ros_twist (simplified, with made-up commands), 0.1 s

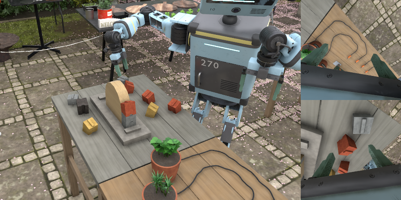R 144 -551 961, -4 28 -96, -99 -11 1, 86. L 459 224 1218, 0 0 -100, 0 100 0, 110. Base. Camera 1465 262 1771, -76 -36 -55, -45 89 3

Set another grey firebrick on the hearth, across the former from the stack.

right_twist: {linear: {x: -0.100, y: -0.085, z: -0.068}, angular: {x: 0.05, y: 0.03, z: -0.67}}
right_gripper: {position: 0.086}
left_twist: {linear: {x: 0.000, y: 0.000, z: 0.000}, angular: {x: 0.00, y: 0.00, z: 0.00}}
left_gripper: {position: 0.110}
cmd_vel: {linear: {x: 0.000, y: 0.000}, angular: {z: 0.00}}
